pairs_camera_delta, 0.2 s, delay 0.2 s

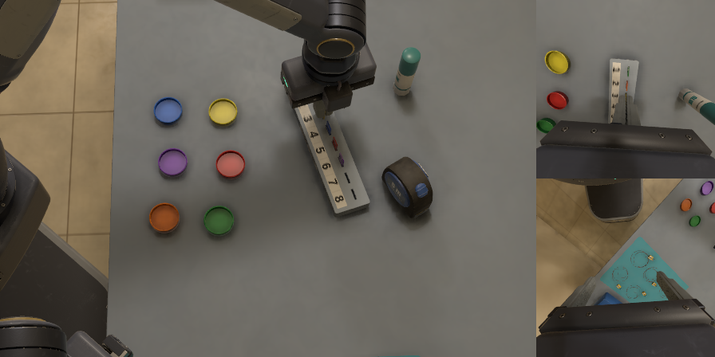R -174 221 810, 0 37 93, 64 -71 28, 110. L 75 -98 1187, 0 36 93, 95 -30 12, 1. Camera 1871, 0 -37 -93

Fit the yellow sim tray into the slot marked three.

R: position x=+0 y=+0 z=+0 rotation rx=+0.0 ry=+0.1 rz=+0.0 | L: position x=+0 y=+4 z=+10 grip=-1
